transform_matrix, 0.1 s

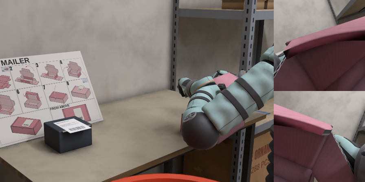R 522 -55 133, 48 56 -67, 79 5 61, 0, tips 12 36 104, 18 43 106, 3 42 105. L 510 109 136, 50 -51 -70, -82 -1 -58, 0, tips 12 -34 104, 18 -41 105, 4 -41 105. Base. Camera -323 1104 471, 72 -65 -25, -67 -74 1
right matrix: -0.371 0.792 0.484 0.522 0.829 0.048 0.557 -0.055 0.418 0.609 -0.674 0.133; gripper: 0.000; thumb: 0.012 0.036 0.104; index: 0.018 0.043 0.106; middle: 0.003 0.042 0.105
left matrix: -0.285 -0.816 0.503 0.510 -0.862 -0.011 -0.506 0.109 0.419 -0.578 -0.701 0.136; gripper: 0.000; thumb: 0.012 -0.034 0.104; index: 0.018 -0.041 0.105; middle: 0.004 -0.041 0.105
base: 0.000 0.000 0.000

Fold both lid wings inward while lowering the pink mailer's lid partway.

right matrix: -0.389 0.750 0.535 0.520 0.830 0.034 0.556 -0.052 0.399 0.660 -0.636 0.124; thumb: 0.012 0.040 0.103; index: 0.018 0.041 0.105; middle: 0.003 0.041 0.105
left matrix: -0.313 -0.757 0.573 0.512 -0.862 -0.028 -0.507 0.107 0.400 -0.652 -0.644 0.123; thumb: 0.012 -0.037 0.103; index: 0.019 -0.041 0.105; middle: 0.003 -0.041 0.104
